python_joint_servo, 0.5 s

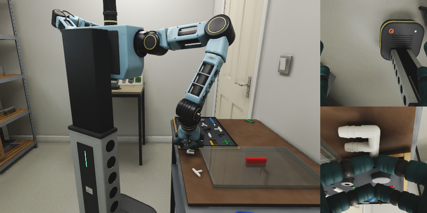R joints -7 103 -115 116 83 59 -116, 20 -433 32, 49 14 -86, -28 96 -1, 0, tips 19 -7 109, 19 8 109, -19 6 108, -19 -6 108. L joints -10 121 14 126 -63 75 -51, 368 299 294, 0 0 -100, 0 -100 0, 112, tips 19 66 131, 19 -66 131, -19 -66 131, -19 66 131. Torso joints 794. Base. Camera -708 -707 430, 83 48 -29, 50 -87 1
right.servo_j([-0.118, 1.805, -2.008, 2.026, 1.451, 1.028, -2.020])
right.gripper.move(0.000)
right.move_thumb(0.019, -0.007, 0.109)
right.move_index(0.019, 0.008, 0.109)
right.move_middle(-0.019, 0.006, 0.108)
right.move_ring(-0.019, -0.006, 0.108)
left.servo_j([-0.167, 2.108, 0.249, 2.206, -1.103, 1.306, -0.885])
left.gripper.move(0.112)
left.move_thumb(0.019, 0.066, 0.131)
left.move_index(0.019, -0.066, 0.131)
left.move_middle(-0.019, -0.066, 0.131)
left.move_ring(-0.019, 0.066, 0.131)
torso.move(0.794)
base.move(0.000, 0.000, 0.000)

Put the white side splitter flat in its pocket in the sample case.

right.servo_j([-0.195, 2.020, -1.844, 2.116, 1.073, 0.860, -2.076])
right.move_thumb(0.019, -0.004, 0.107)
right.move_index(0.019, 0.003, 0.106)
right.move_middle(-0.019, 0.003, 0.106)
right.move_ring(-0.019, -0.003, 0.106)
